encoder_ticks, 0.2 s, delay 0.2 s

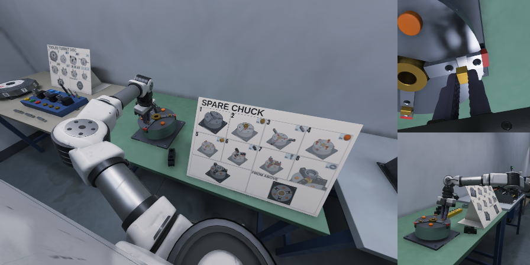R joints -79 107 104 69 83 80 -79, 684 505 149, 0 25 -97, -100 -1 0, 13. Torso joints 668. Base. Camera 247 29 614, 67 25 -70, 35 -94 0
1153,3262,3233,2828,2996,2961,1150,13,668,0,0,2048

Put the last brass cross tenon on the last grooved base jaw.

1155,3255,3238,2824,2997,2960,1153,0,668,0,0,2048
